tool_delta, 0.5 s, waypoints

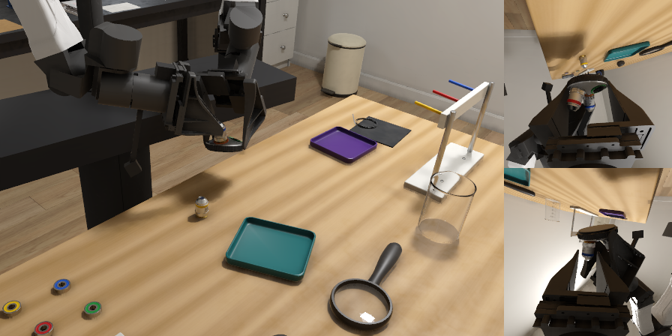R -42 387 756, 95 20 23, -25 10 96, 32. L -23 423 775, -19 48 -86, 95 -13 -28, 69. Camera 510, 3 52 85, 100 -6 0

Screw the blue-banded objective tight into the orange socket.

R494499499453500483500 L493505501542500525490
